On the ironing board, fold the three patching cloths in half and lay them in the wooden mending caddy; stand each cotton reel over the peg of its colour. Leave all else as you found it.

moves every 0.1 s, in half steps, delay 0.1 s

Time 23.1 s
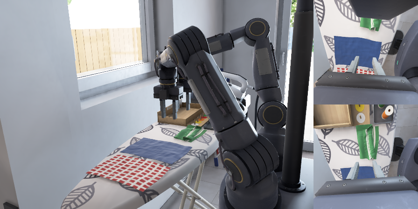C515 R532582545500600500586500449040e606501534 L515581516500600500586500449040e526507440

R546534548 L554532551500496500504
R546540548 L554538551500496500500
R545548544500498500503 L551548550
R539556540 L547556545500496500500
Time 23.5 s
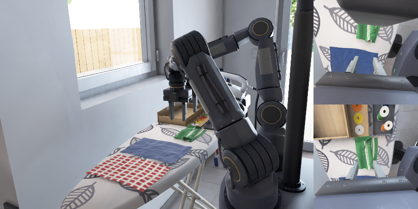C515 R541588555500600500586500450043e611501534 L525588527500600500587500452044e528510451

R531562533 L540564538
R525564522 L531566528500496500500
R516562513 L523564519
R509554507 L515556509
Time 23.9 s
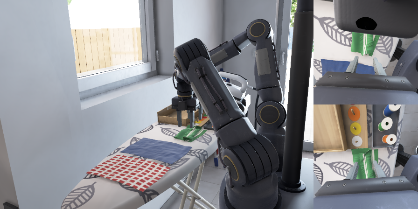C515 R547601562500600500587500450044e610503537 L533601535500600499589499454044e531516462

R505542502 L508546503
R502528499 L502532499
R501520497 L499520498
R501518497 L500516496
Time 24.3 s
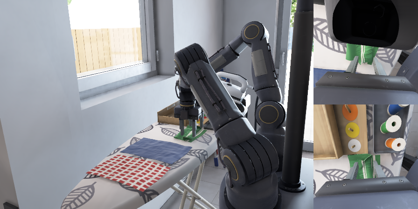C515 R549610564500600500587500450044e607504540 L535610537500600499589499454044e531519466

R501512497 L501510497
R501506497
hold
hold
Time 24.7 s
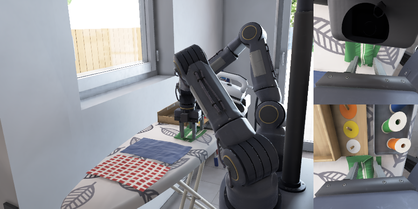C515 R549613564500600500587500450044e605505541 L535613537500600499589500454044e531520467

hold
L501500497503500501500
R499498498500498500495 L500502496503502501495
hold
L499498498500500500494
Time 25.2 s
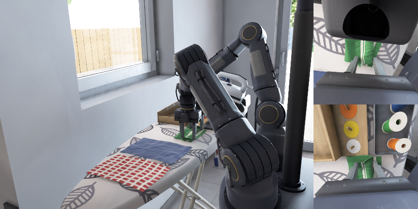C515 R549613564500600500587500451044e605505541 L535613537500600500588500453044e531520466

R501500497
hold
hold
R501498497500500500495 L501500497502500499496
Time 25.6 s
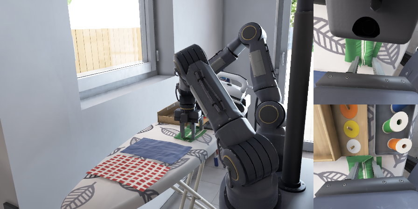C515 R549613564500600500587500451039e605505541 L535613537500600500589500454038e531520466

R502498495 L503500497
R502498495502500499495 L503498497500500500495
R505498496 L505498496
R505498496501500502496 L504498494500500500496
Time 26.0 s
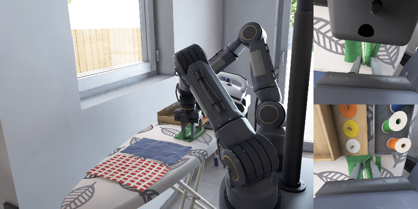C515 R549613563501600500587500451029e605505541 L536613537500600500589500454029e531520466

R505498496 L504500494
R505498496500500500495 L504498494500500500495
R505498496 L505500496
R505498496500500500496 L505498496500500500496
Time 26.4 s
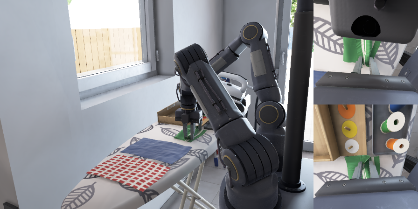C515 R550613563500600500587500451020e606505540 L536613536500600500589500454020e531520466

R504498494 L505500496
R504498494500500500495 L505498496500500500495
R505498496 L505498496
R505498496500500500497 L504498494500500500496
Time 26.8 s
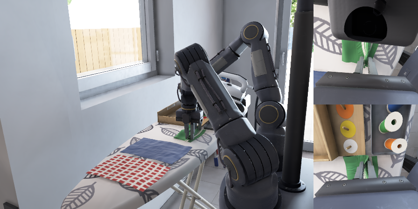C515 R550613562500600500587500451011e607504540 L537613536500600500589500454013e531519466

R505498496 L504498494
R505498496500500500495 L505498496502500499495
R505498496 L505500496502500499495
R505500496 L504500494
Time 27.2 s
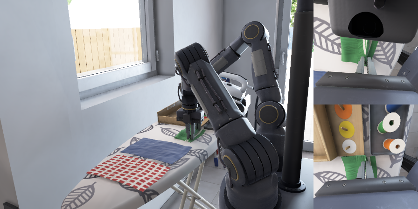C515 R551613562500600500587500451003e607504540 L538613535500600500589500454008e531519465

R504500494 L504498494
R505498496 L505498496
hold
L503500497
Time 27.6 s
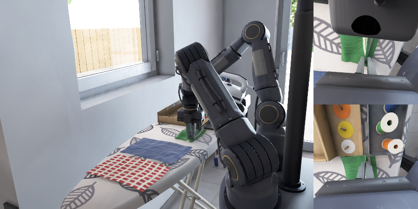C515 R552613562500600500587500451003e608504539 L539613535500600501589500454008e532518465

hold
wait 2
R494480500503500503500 L494480500502500504500
R486462504504500505500 L484460504502502506500
R477446507505502507500 L475444508503502507500
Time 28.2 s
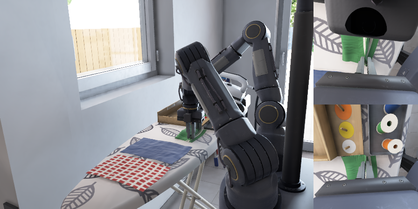C515 R551611562499600501587501451003e608504539 L538611535499600501589502454008e532518465

R472444510503502507500 L468444511503502507500
R463440511503500507500 L460442514503502507500
R458438513505500507500 L457440516505502507500
R456438514504500505500 L452438516505500507500
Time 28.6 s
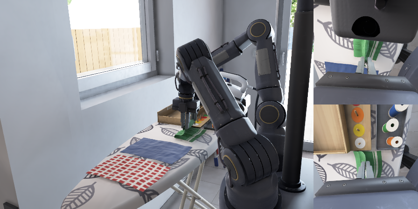C515 R545600565494600503587507451003e611502536 L531600538494600503588507452008e532516462

R455438517504502505500 L451438516503500507500
R452436516503502507500 L449434519503502507500
R454434515503500507500 L453436517502502506500
R460434514505500507500 L456436514504502505500
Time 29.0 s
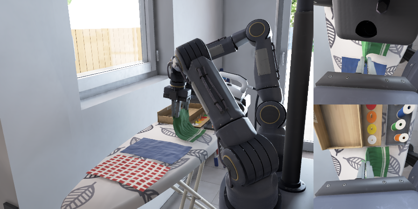C515 R535587568490599506586511450003e610502536 L521587542489599506587512451008e532515461

R462432514505500507500 L458434513505502507500
R466434512505502507500 L462434512503500507500
R472438510505502507500 L470438511503500507500
R477444507505500507500 L476444510503502507500
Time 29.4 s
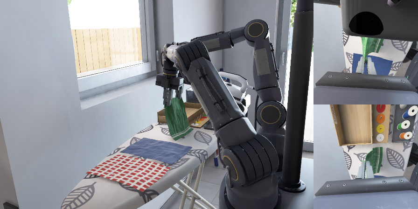C515 R528574572486599509585516450003e608503537 L512574546485599508586517451008e531516462

R481446506503500507500 L482446508505502507500
R484454504503500507500 L487452505505502507500
R490462502505502507500 L490460502503502507500
R494472500505502507500 L492472501503500507500
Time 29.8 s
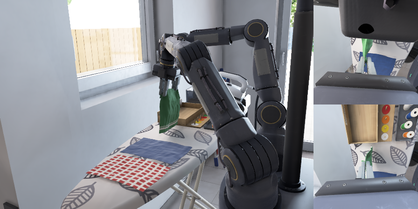C515 R524564573481598511584522451003e607503536 L509564548481598511584522451008e533517464

R496480500505500507500 L496482500503500507500
R497490499502500506500 L497490499
hold
hold
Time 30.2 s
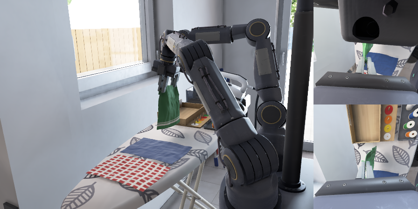C515 R523561574478597513583526451003e608502535 L508560548477597513583526451008e534516464

hold
hold
hold
hold
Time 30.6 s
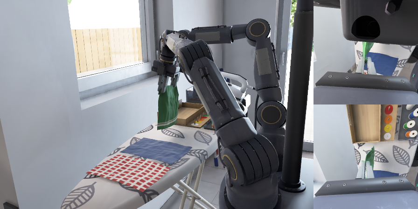C515 R523561574478597513583526450003e608502535 L508560548477597513583526451008e534516464

R501498497
hold
hold
hold
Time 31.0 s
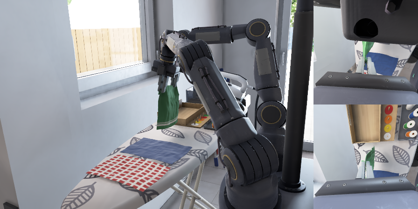C515 R523561574478597513583526450003e608502535 L508560548477597513583526451008e534516464

hold
hold
hold
hold
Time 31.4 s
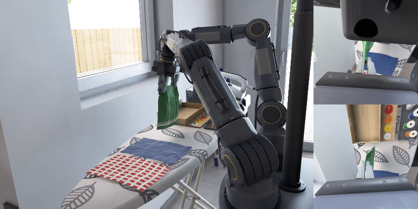C515 R523561574478597513583526450003e608502535 L508560548477597513583526451008e534516464

hold
hold
R505504496499500498500 L504506494501500497500
R508512494498500496500 L509516490500500496500
R517524489498500496500 L515526485498500494500
